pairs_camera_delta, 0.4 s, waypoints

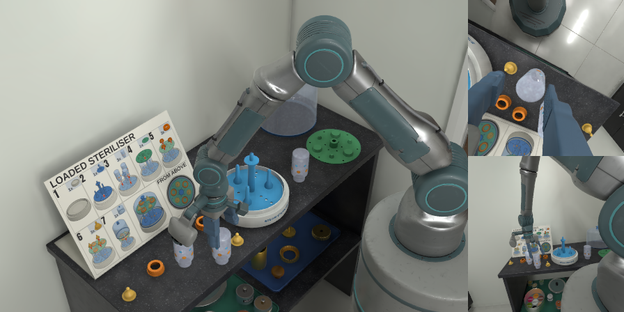R -47 209 1571, 1 76 65, -54 55 -64, 69. Base. Camera 2101, -1 -76 -65

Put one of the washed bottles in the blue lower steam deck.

position x=+1 y=+27 z=+24 rotation rx=+0.0 ry=-0.2 rz=+0.2 grip=-25 | base forward=+0 left=+0 turn_left=+0.0
